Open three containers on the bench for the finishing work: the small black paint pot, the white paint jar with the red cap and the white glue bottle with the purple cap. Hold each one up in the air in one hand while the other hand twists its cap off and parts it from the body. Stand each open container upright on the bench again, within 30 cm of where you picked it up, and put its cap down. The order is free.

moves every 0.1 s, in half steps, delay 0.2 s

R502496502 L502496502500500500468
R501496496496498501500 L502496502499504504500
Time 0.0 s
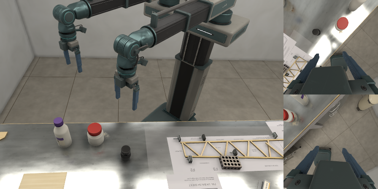C542 R428643447501600500423501564080e443580467 L491643394499600500423500564080e508580412

R502496486490494501500 L502496500497510510500
R502494467482488502500 L504492497493522521500
R501490445470482504500 L505486495486536534500
R502482427461478507500 L505476493478546543500
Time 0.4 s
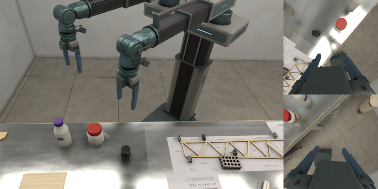C542 R428643445500600495421503562080e444580468 L491643393494600499427497568060e510580413

R502474421457474512500 L505464493472550546500
R503464417453472514500 L507452493466552547500
R503456417453474514500 L507440491460550548500
R501448417454476516500 L507430491456546546500
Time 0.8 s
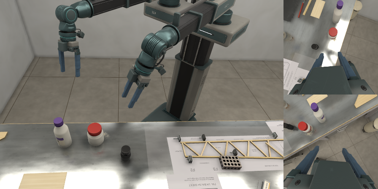C542 R428639429497594467411513544080e445580469 L492637392461592490457492590048e528580418

R501440417454476520500 L507418493452544545500
R501434419455478522500 L509412493447540543500
R502428423455480522500 L509404493445534542500
R501430431460484521500 L509408495448528537500
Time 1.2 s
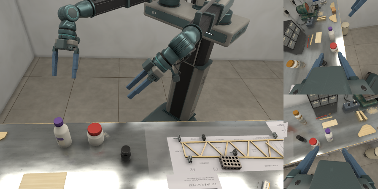C542 R428629411495578437403512523080e447580470 L493622389429568481489515598048e548580422

R501440445468488518500 L508418497456520530500
R501454462476492513500 L506438499467514523500
R501466478485494508500 L502458502478508515500
R501480490491498505500 L502474502487504508500
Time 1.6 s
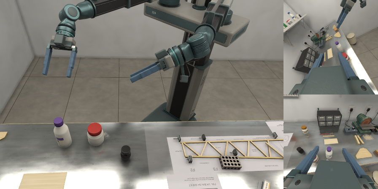C542 R428616397493558419401502510080e448580468 L495605388412540476498547588048e561580425

hold
L500494502
hold
hold
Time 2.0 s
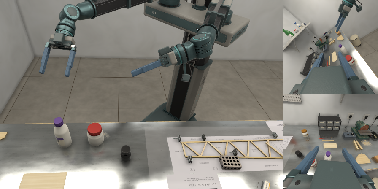C542 R428613394493553416400500508080e448580467 L496601387409534476498554584048e563580426

hold
L501496504
R503494504 L501496506
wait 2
R501496504
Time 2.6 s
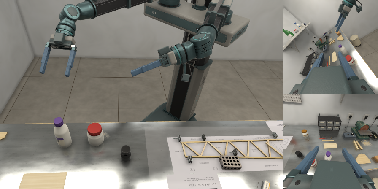C542 R428613394493553415400500509080e448580467 L495601388409534476498554584048e563580426

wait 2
R500500502 L501500504
R500508502e496512499 L501508504e500512500
R502520502e496524499 L500518502e500524498
R502530502e498534500 L502530502e500534498
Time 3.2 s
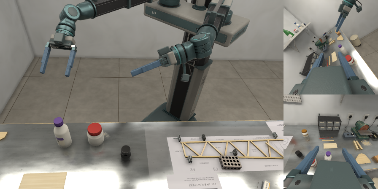C542 R428614395493553415400500509080e448580468 L495602388409534476498554584048e563580426

R502538502e498540498 L502538502e500540498
R500546502e496544497 L502546502e498544498
R500554502e495544495 L500554502e496544497
R500552502e495544495 L501552504e496544499
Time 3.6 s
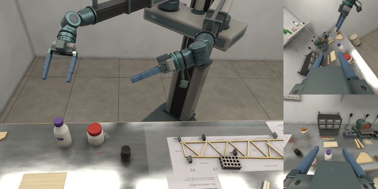C542 R428621395493553416400500508080e448586468 L495610388409534476498554584048e563586426

R502546502e498544498 L501546504e498544498
R503544504e498544498 L502544502e500544498
R503546504e498544498 L502544502499500504500e500544498
R500546502e496544499 L500544502e500544498
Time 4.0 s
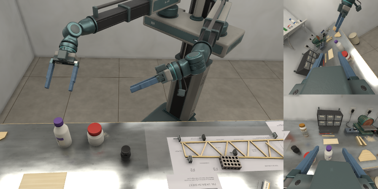C542 R428632395493554416400500508080e448597467 L495620388410536476499554584048e563597426

R500544502e496544499 L500544502e498544498
R500548502e496544499 L500548502e498544498
R500548502e498544498 L502548502e498544498
R502546502e498544498 L502546502e500544498
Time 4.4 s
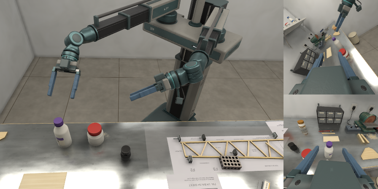C542 R428642395493554416400500508080e448606467 L495630388410535476499554584048e563606426

R502544502e498544500 L502544502e500544498
R502546502e498544498 L501546504e498544498
R500546502e496544499 L501548504e498544498
R500546502e496544499 L500546502e498544498
